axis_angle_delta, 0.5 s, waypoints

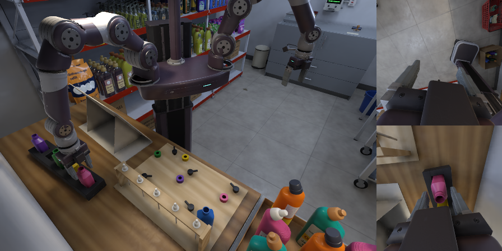R 256 -515 117, 0 0 -100, 56 -83 0, 56. L 239 498 296, 0 0 -100, 0 -100 0, 94. Base. Camera 882 -333 762, -71 30 -64, 39 92 1

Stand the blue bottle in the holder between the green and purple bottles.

right position: 5.1 5.7 6.1; rotation: 0.04 0.01 1.00 11.3
left position: -0.1 0.1 0.0; rotation: -0.74 -0.67 -0.01 0.1
base: 0.0 0.0 0.0
